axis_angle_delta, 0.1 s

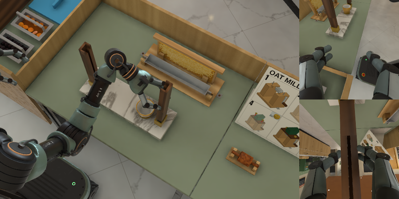R 539 -411 228, 0 -82 -58, 100 0 0, 34, tips 0 -25 145, 12 26 146, -12 26 146. L 363 139 196, 24 -75 -62, -96 -27 -4, 86, tips 0 52 145, 12 -51 147, -12 -50 147. Base. Camera 102 -633 1365, 34 21 -92, 54 -84 0

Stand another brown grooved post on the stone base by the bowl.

right position: -0.1 0.2 -0.2; rotation: -0.91 -0.42 0.00 0.5; gripper: 1.9; thumb: 0.0 2.5 -1.0; index: 0.0 -2.0 -0.7; middle: 0.0 -1.9 -0.6
left position: 0.0 0.0 0.0; gripper: 8.6; thumb: 0.0 0.0 0.0; index: 0.0 0.0 0.0; middle: 0.0 0.0 0.0
base: 0.0 0.0 0.0
